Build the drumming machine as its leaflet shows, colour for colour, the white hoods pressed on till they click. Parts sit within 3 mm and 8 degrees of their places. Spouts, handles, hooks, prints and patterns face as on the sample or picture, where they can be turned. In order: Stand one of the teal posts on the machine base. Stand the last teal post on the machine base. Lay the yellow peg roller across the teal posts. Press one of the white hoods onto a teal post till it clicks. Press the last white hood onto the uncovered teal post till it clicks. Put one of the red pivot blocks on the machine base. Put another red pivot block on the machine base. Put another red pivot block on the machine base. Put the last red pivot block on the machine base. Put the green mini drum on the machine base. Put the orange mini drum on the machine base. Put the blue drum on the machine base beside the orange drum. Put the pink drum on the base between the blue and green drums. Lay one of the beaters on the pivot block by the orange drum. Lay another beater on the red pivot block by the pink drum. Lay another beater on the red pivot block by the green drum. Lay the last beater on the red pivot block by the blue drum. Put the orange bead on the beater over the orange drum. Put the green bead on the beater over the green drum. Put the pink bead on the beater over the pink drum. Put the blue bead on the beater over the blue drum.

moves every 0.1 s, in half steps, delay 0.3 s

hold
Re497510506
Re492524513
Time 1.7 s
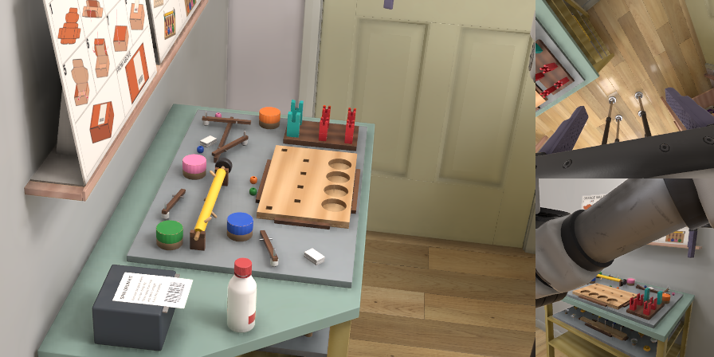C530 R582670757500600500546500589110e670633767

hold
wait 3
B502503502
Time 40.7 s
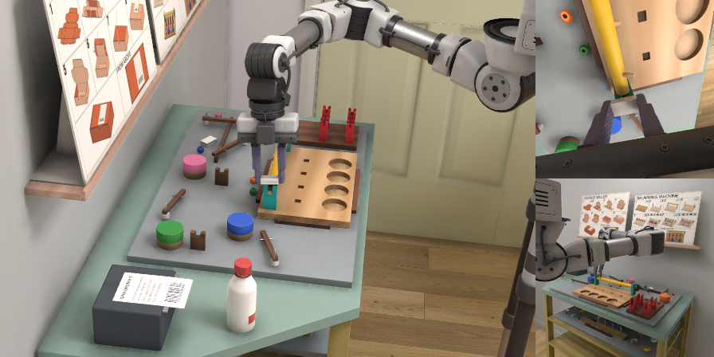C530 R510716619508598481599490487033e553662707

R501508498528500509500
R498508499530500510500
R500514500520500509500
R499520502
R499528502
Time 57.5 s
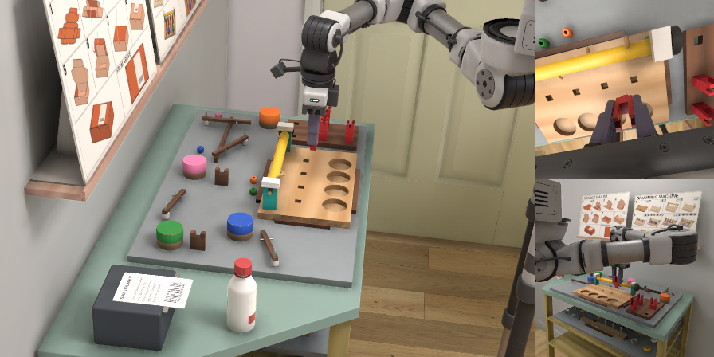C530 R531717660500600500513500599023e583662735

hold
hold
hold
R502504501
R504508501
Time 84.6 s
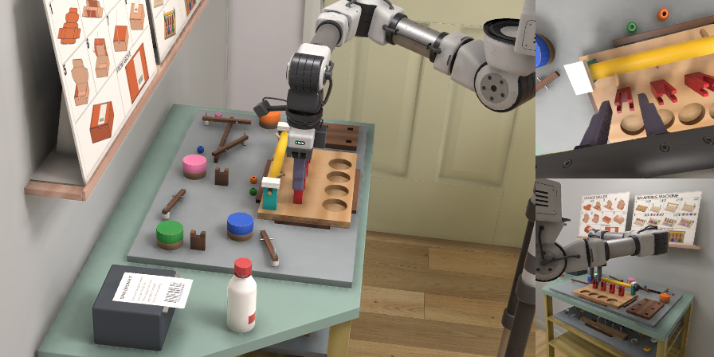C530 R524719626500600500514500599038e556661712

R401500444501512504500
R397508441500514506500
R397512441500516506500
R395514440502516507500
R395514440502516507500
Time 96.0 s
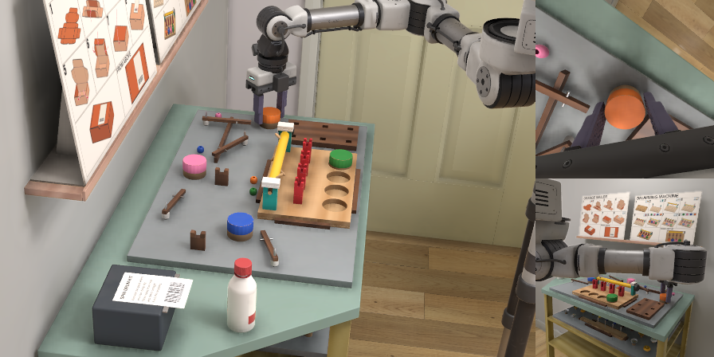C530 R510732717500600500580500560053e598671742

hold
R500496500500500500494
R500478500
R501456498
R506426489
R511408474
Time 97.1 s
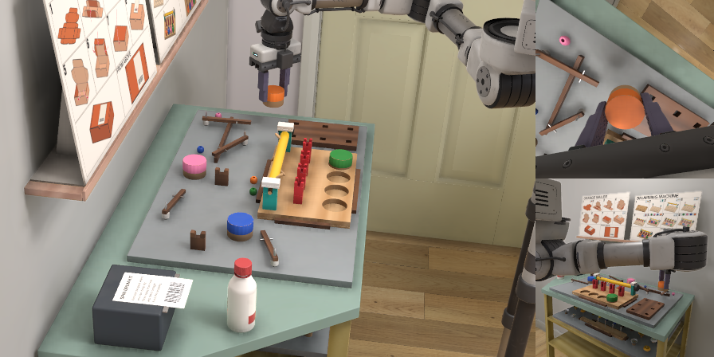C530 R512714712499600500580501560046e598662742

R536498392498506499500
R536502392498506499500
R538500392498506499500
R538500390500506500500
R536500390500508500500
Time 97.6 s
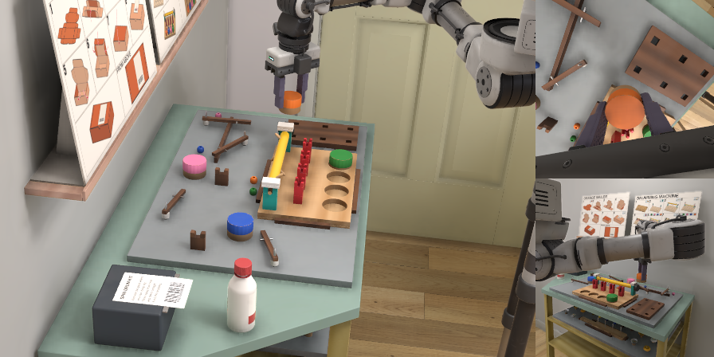C530 R521708686499600500583501556046e595656739

R536502392
R536502392498506499500
R538506392498506499500
R538510392500506500500
R535522394500506500500
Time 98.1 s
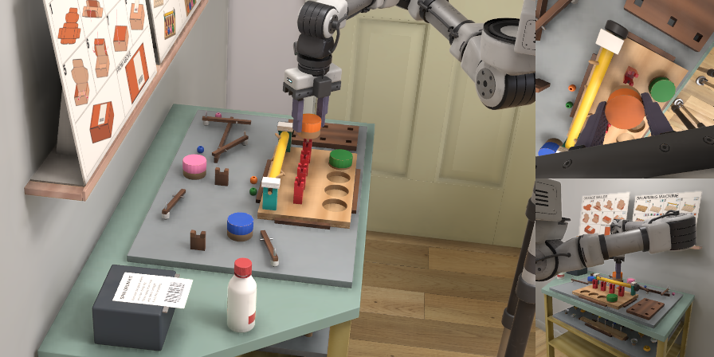C530 R530708659499600501586500551046e583652733

R533534399
R528556416498504499500
R521570437498504499500
R512566464
R503548484
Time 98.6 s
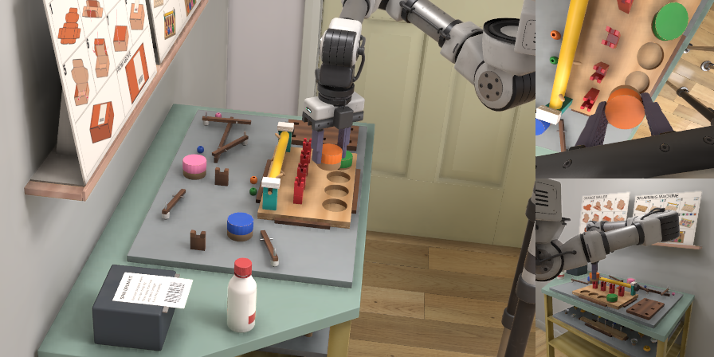C530 R540712633499600501588500547046e566648719

R501524498
R500508500
hold
R500500500
hold
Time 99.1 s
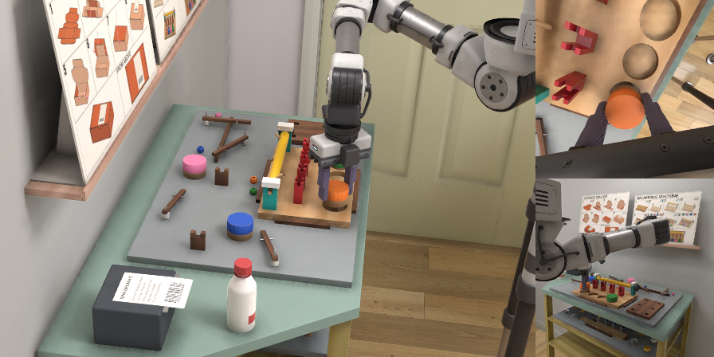C530 R543726624500600500589500546046e558653712

R499502502
R499508502498500499500
R500512500
R500516500
R500518500
R500520500
R500514500
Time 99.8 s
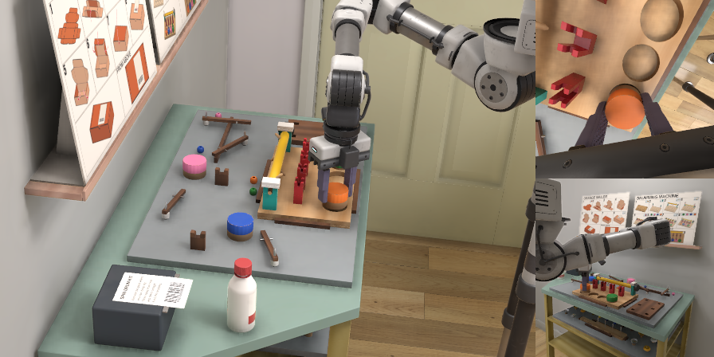C530 R543727624500600499589500546046e558654713

R500508500
hold
hold
R500502500500500500511
R500500500
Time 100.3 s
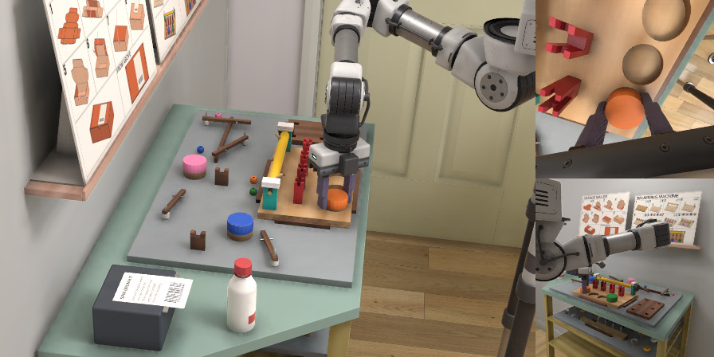C530 R543731624500600499589500546046e558655713

hold
R500496500
R500480500
R498460499
R489436494
R477424488498502499506
R451430475
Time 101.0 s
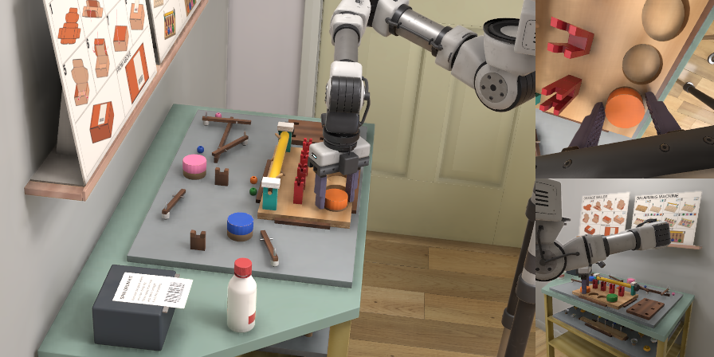C530 R543729624500600499589500546057e558655713

R428448462501504498500
R413468452
R407482450502504501500
R404494452499506502500
R404502452499506502500
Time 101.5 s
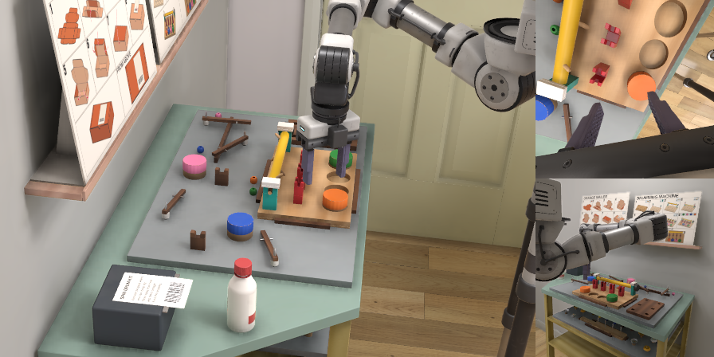C530 R534714619500600499590500544063e556648708

R406510452500506500500
R408520453502506501500
R418538460
R435554468499504502500
R460556481
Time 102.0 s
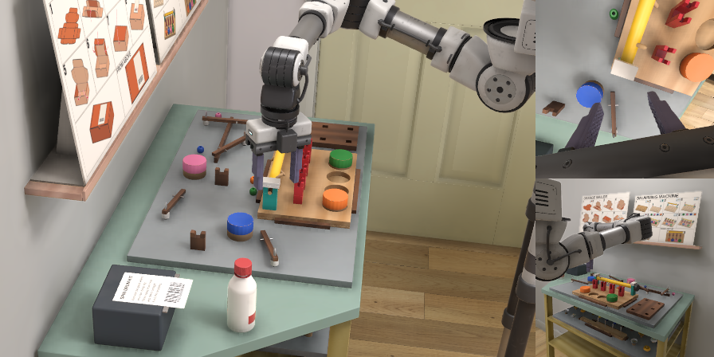C530 R510712607501600500591499540063e546650691

R482542492
R496524499
hold
hold
hold
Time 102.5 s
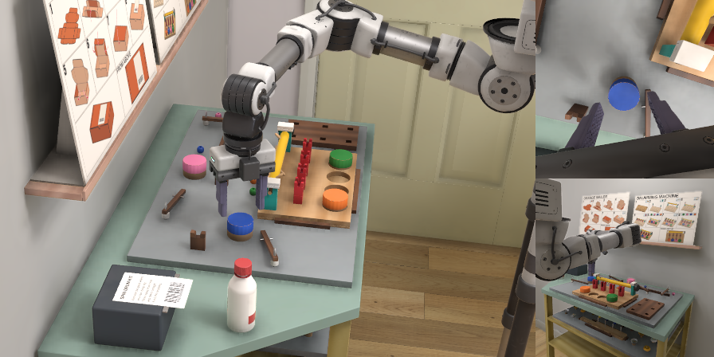C530 R497722600501600500593499538063e540657680

R499518502502500501500
R499534504
R501540503
R500532500499500502500
R500520500
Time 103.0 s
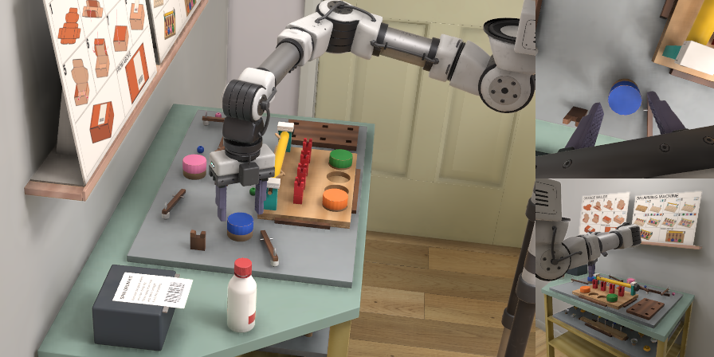C530 R497725600500600500593500538063e540658680

R500512500
hold
R500502500
R500500500500500500494
hold
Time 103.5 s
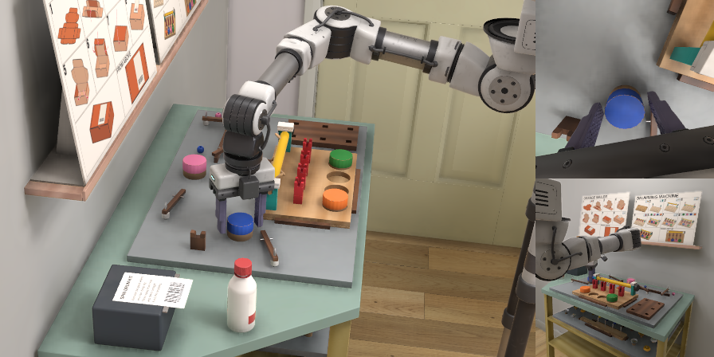C530 R497731600499600500593501538063e540661680

hold
hold
R500500500500500500494
hold
R500500500500500500494
hold
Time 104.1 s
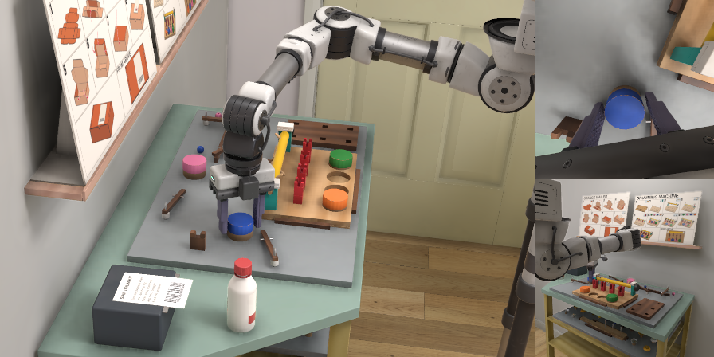C530 R497731600499600500593501538052e540661680

R500500500500500500494
hold
R500498500500500500494
R500480500
R502458501
R508428507
R520410515
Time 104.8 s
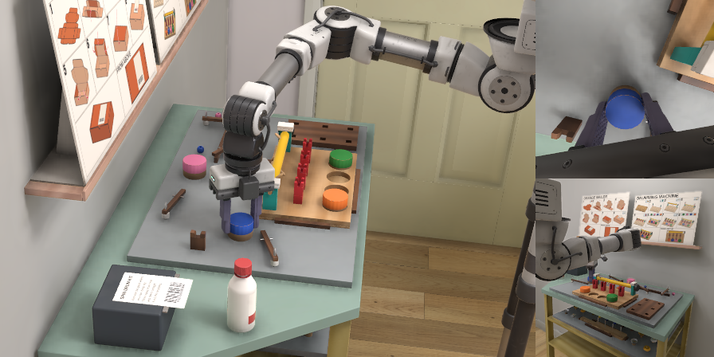C530 R497731600499600500593501538047e540661680

R542414533500498500500
R563434546
R577458559501496498500
R584474565501496498500
R587490569501494498500
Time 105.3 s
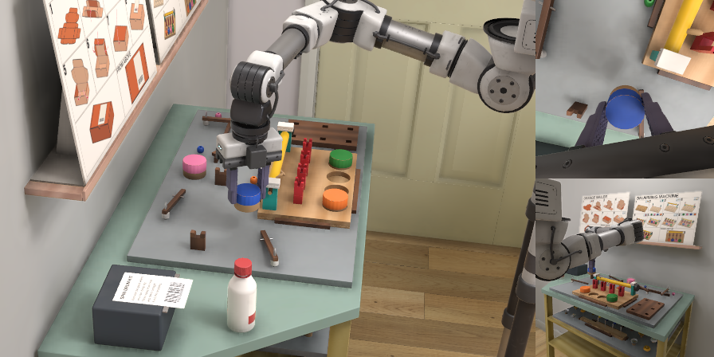C530 R501715603499600500592501538047e543652684

R589498569e551498582
R587506569501496498500
R587514569502496501500
R586526566502494501500
R581540562
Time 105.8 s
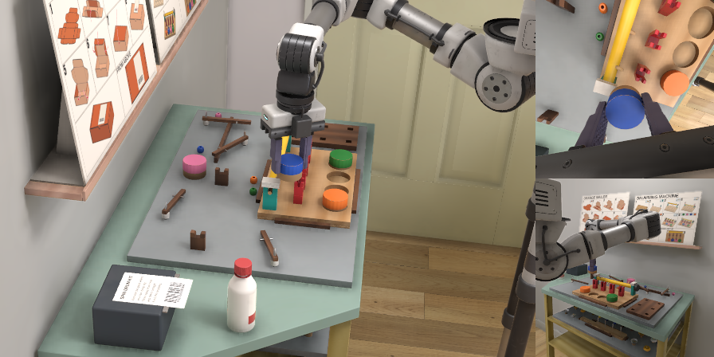C530 R521708619499600500591501541047e554647704

R565560553501496498500
R546572538
R527564521
R512546508
R501524503
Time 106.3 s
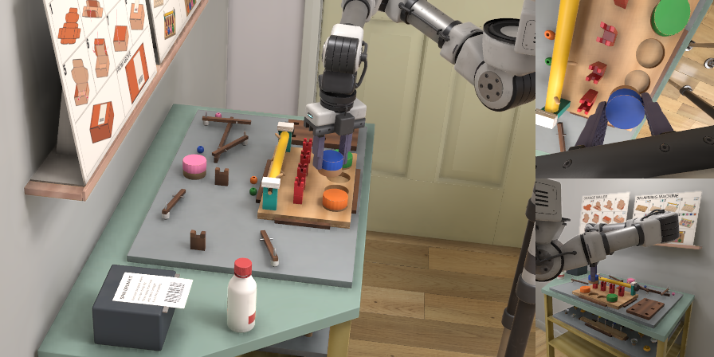C530 R541716635498600501589501545047e568650722

R500510500
hold
hold
hold
R499502497497500497500
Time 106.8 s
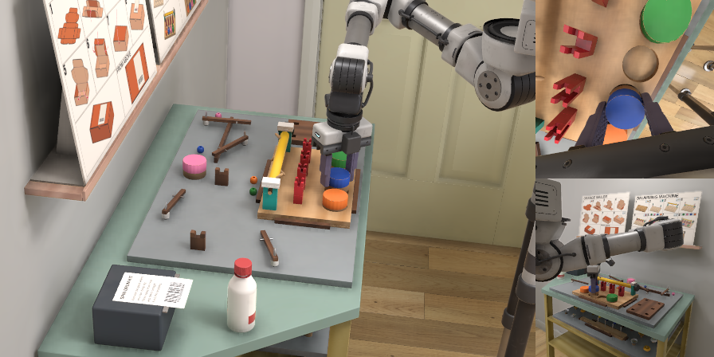C530 R545726638499600501589501545047e570654724

R499506497
R500512500497500497500
R500516500
R500518500
R500518500
R500512500
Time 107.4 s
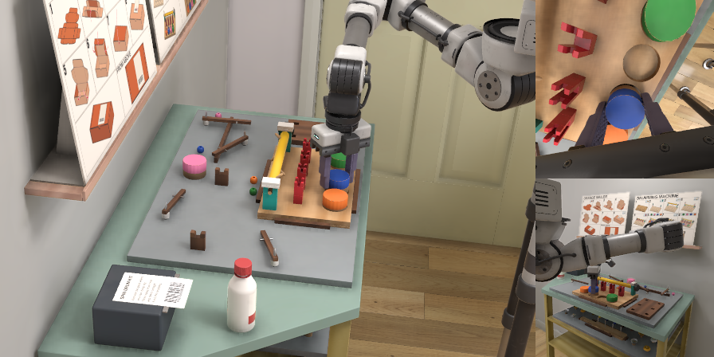C530 R544727638501600499589500545047e570656725

hold
hold
R500502500500500500511
R500500500
hold
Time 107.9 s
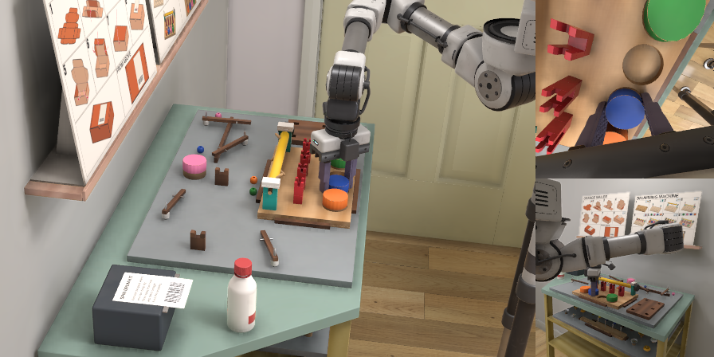C530 R545730638501600499589500545047e569657725

R500496500
R500478500
R497454501
R486430504
R468420508502498501505
R436434517504496501500
R408458522506494502500
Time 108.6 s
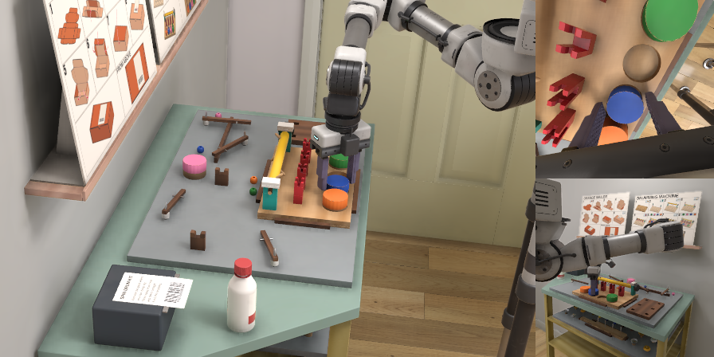C530 R544726638501600499589500545058e570655725

R390484527506492502500
R384498527507492504500
R383506529508492507500
R383508529508490507500
R385512529509490505500
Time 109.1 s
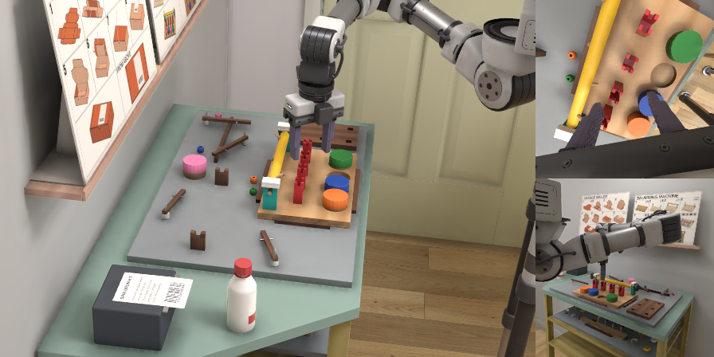C530 R527713642499600502587500549063e569650722

R384514527508490507500
R384516527508490507500
R384518527508490507500
R388522526506492506500
R398530523506494506500
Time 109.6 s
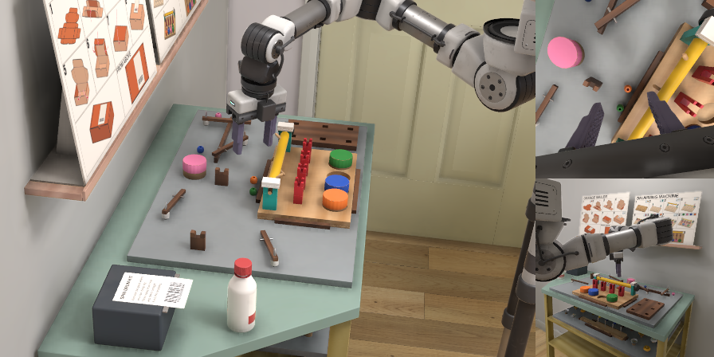C530 R498715649495599509583500555063e560652714

R429534517
R461534508
R486522504
hold
hold
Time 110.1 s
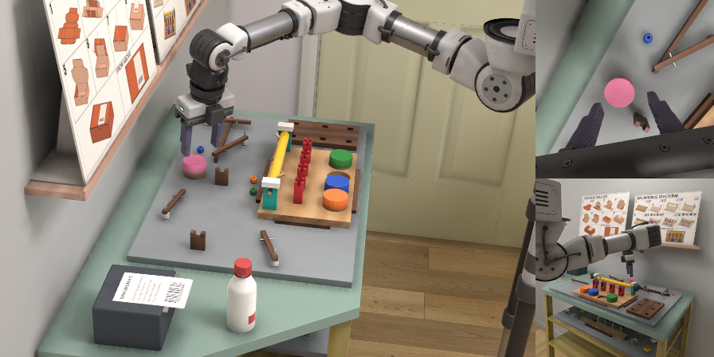C530 R473720655490599513580500560063e550657703

hold
R497528501
R497552503501500503500
R499550502
R500524500
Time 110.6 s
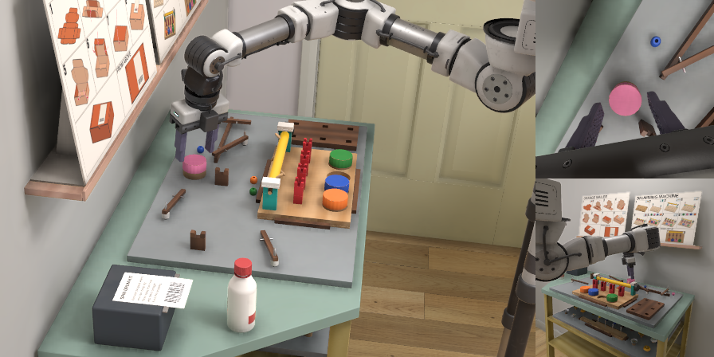C530 R471723655489599514580500560063e550659702

hold
hold
R500500500500500500494
hold
hold
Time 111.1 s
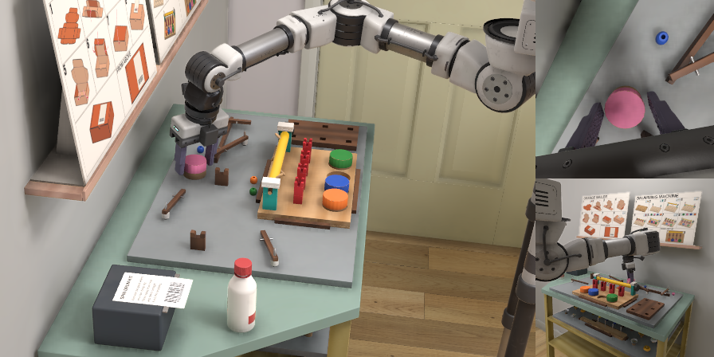C530 R471731656488598514580501560063e549663702

R500500500500500500494
R500500500500500500494
R500500500500500500494
R500500500500500500494
R500500500500500500494
hold
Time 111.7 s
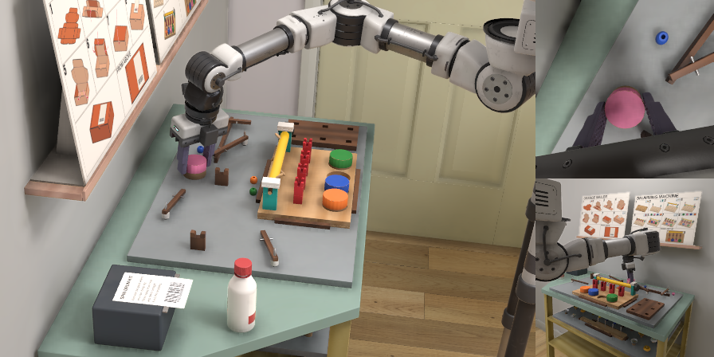C530 R471731656488598514580501560051e549663702

R500500500500500500494
R500496500
R500480500
R504460501
R519440500500502500500
R539434498500504500500
R568442497500510500500
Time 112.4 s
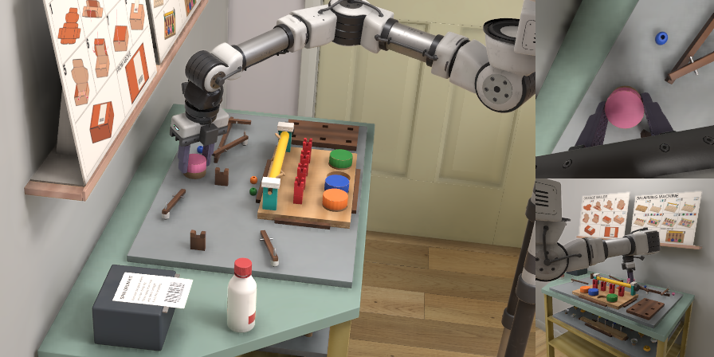C530 R471730656488598514580501560046e549662702

R594458495501514498500
R607472495501520498500
R612480493501522498500
R614486493500526500500
R616488494498528499500
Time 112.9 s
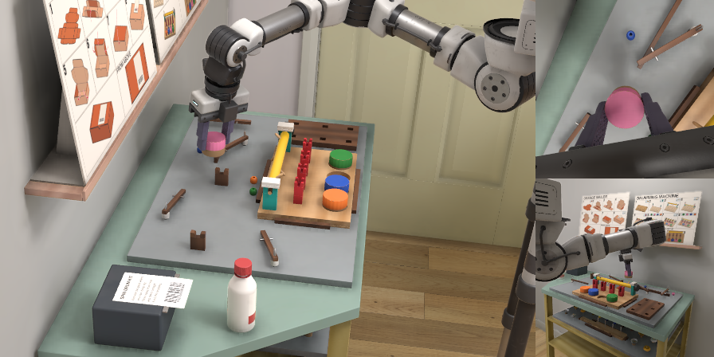C530 R483716655489598515583501556046e556653709

R615490496498528499500e543484535
R616492494499528497500
R614494493501526498500
R614498493501526498500
R613510495501522498500
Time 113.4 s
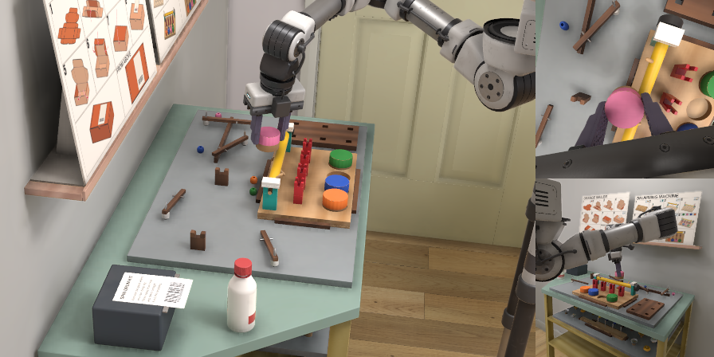C530 R511712654492598516593502537046e567646719

R607526495498520499500e523528526
R582550495498514499500e506552525
R550568495498510499500e493552515
R523564499e489532501
R509546499
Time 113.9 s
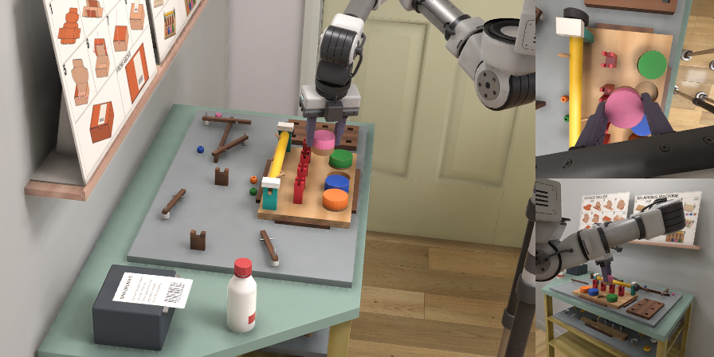C530 R539713653496598518599501517046e576643726

R500524500500500500500
hold
hold
hold
R503502499499500497500
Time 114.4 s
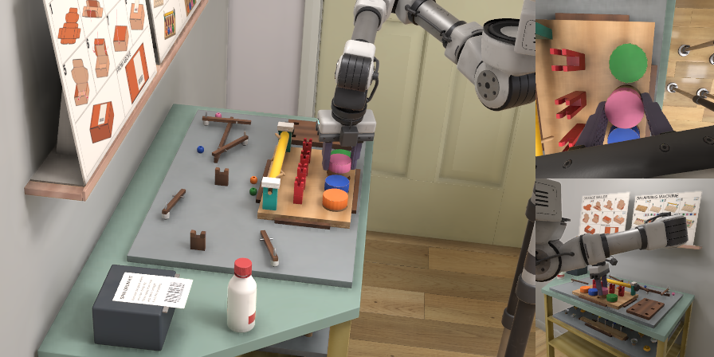C530 R546726652497598517599501513046e575652727

R503506499
R501512498499500497500
R500518500
R500520500
R500518500
hold
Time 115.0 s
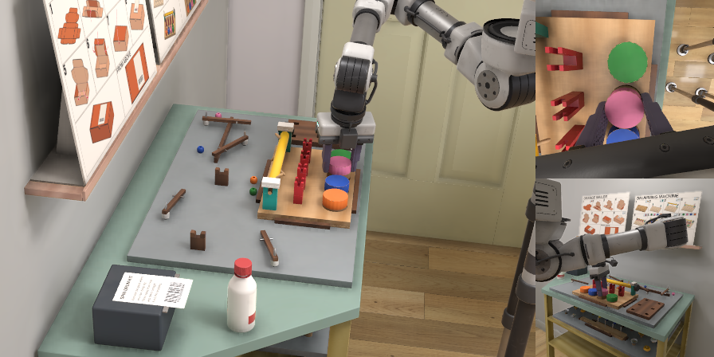C530 R547727652498599517599500513046e574653727

R500504500
hold
hold
R500502500500500500511
R500500500
hold
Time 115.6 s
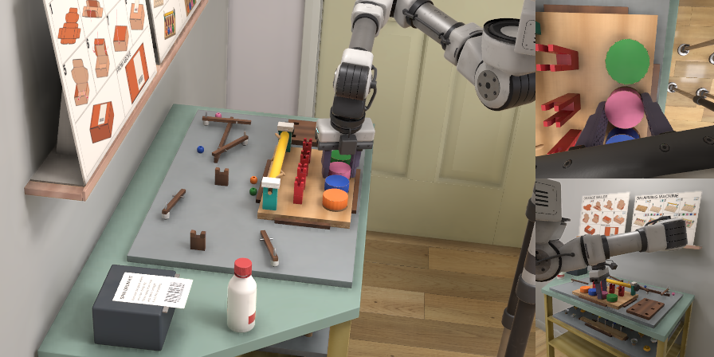C530 R547730652498599517599500513046e574654727

R500496500
R500476500
R496452499
R483426494498502499500
R463414486496504501494
R433428474493508502500
R409454464491510503500
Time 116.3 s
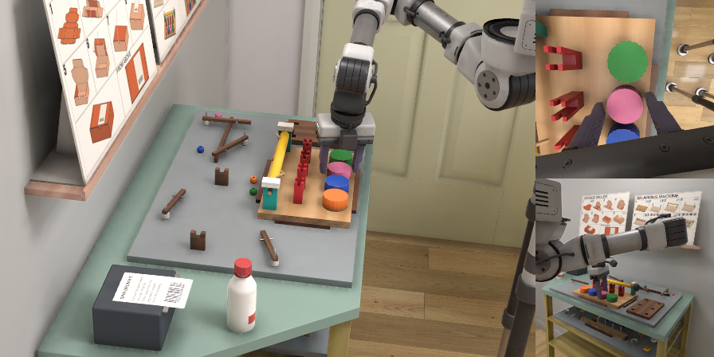C530 R546726652498599517599500513057e575652727

R392482458490512505500
R387498459489514507500
R385510458487516508494
R386516456486516510500
R386518456485518512494
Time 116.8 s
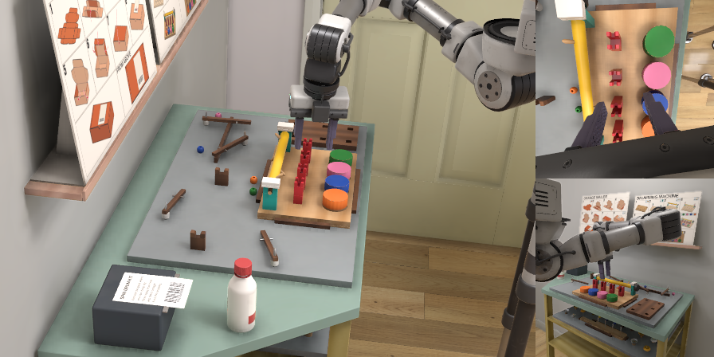C530 R529711645497599511600502506051e569648721

R386518456485518512500
R385518458486518510494
R385520460488518511500
R385522458488516511494
R387524459490514511500
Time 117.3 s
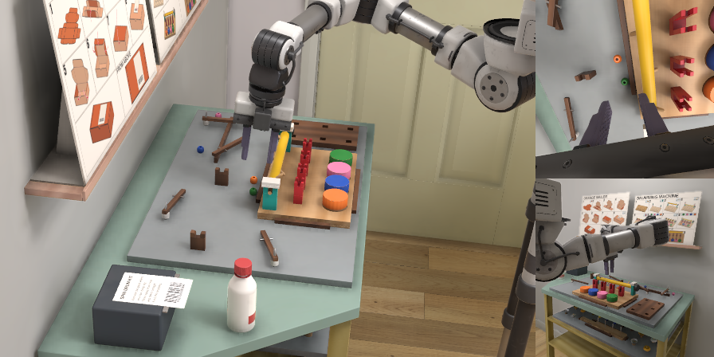C530 R501714634491600501599509490039e556654710

R391530460491512510496
R400534465493510508500
R430538475
R460536487499502504500
R484524497
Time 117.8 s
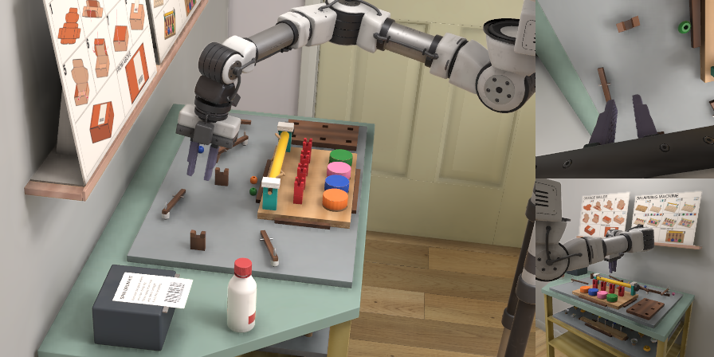C530 R473719624483598493596515476023e545661694

hold
hold
hold
hold
R500530500499502502500
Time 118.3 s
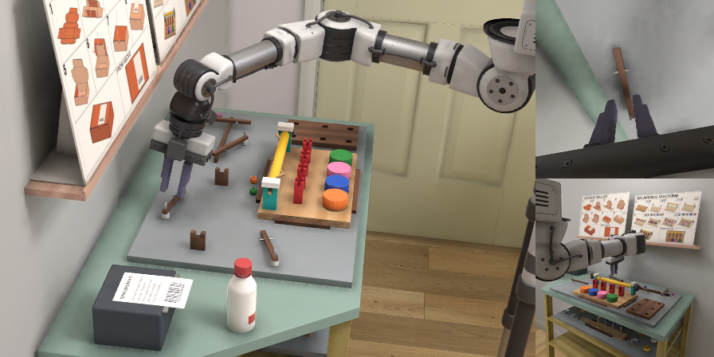C530 R463725620481598492595517474023e541666686

R499554502501502503500
R501552503
R499522502
R500504500
hold
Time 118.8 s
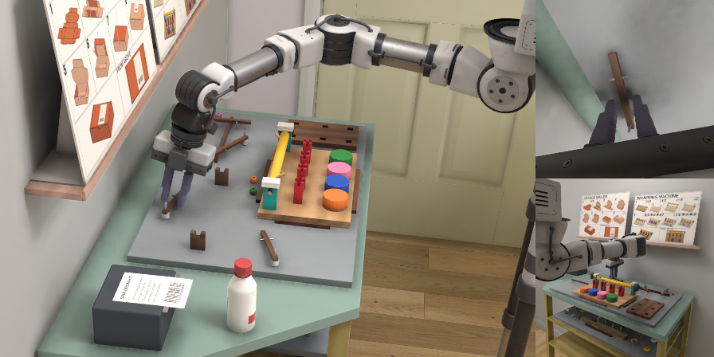C530 R463732621479598492595518473023e541668687

R500502500500500500494
hold
hold
hold
R500500500500500500494
hold
